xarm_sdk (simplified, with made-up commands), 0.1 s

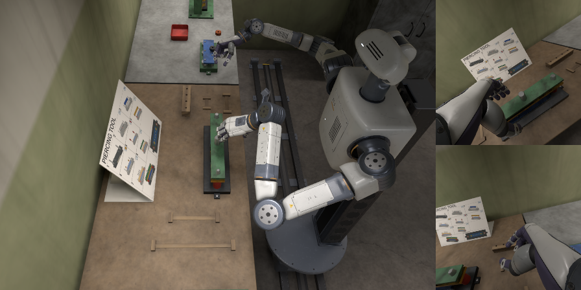R 495 -481 226, 27 72 -64, 94 -35 0, 14, tips 15 26 125, 15 67 126, 6 43 74, -10 40 66, -21 39 60. L 461 -55 229, 2 -21 -98, -99 12 -4, 70, tips 15 -4 124, 21 -90 126, 4 -89 126, -13 -90 121, -27 -91 109. Base. Camera 589 766 1219, -5 -61 -79, -100 3 4
right.set_servo_cartesian([494.7, -481.1, 225.9, -179.7, -50.1, 69.0])
right.set_gripper_position(127)
right.move_thumb(15.2, 26.0, 124.6)
right.move_index(15.2, 67.2, 125.8)
right.move_middle(6.1, 43.5, 74.0)
right.move_ring(-10.1, 40.4, 66.2)
right.move_little(-21.2, 39.3, 59.9)
left.set_servo_cartesian([461.3, -55.3, 228.8, -177.6, -11.6, -97.6])
left.set_gripper_position(624)
left.move_thumb(15.0, -3.9, 124.3)
left.move_index(20.7, -89.5, 125.6)
left.move_middle(4.3, -89.3, 125.7)
left.move_ring(-12.6, -89.7, 121.3)
left.move_little(-27.5, -91.1, 108.6)
base.move(0.0, 0.0, 0.0)

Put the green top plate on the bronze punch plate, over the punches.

right.set_servo_cartesian([494.9, -480.8, 225.8, -179.7, -50.0, 69.0])
right.set_gripper_position(123)
right.move_thumb(15.2, 25.8, 124.5)
right.move_index(15.0, 66.9, 125.8)
right.move_middle(6.0, 43.6, 74.2)
right.move_little(-20.9, 39.3, 60.0)
left.set_servo_cartesian([422.8, -26.3, 236.8, -177.9, -11.5, -97.7])
left.set_gripper_position(623)
left.move_thumb(15.1, -3.6, 124.4)
left.move_index(20.7, -89.4, 125.6)
left.move_middle(4.2, -89.1, 125.6)
left.move_little(-27.6, -91.5, 108.5)
